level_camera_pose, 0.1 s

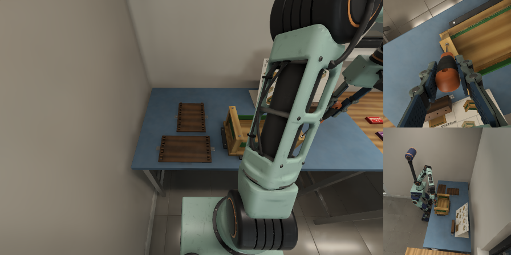R 497 375 365, 0 100 1, -98 0 21, 31. Base. Head 0 53. Camera 689, 0 79 61, 100 0 0
R624594341500600501402500521031 B500500500 E500500

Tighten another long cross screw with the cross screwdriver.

R624594341500600500411500545022
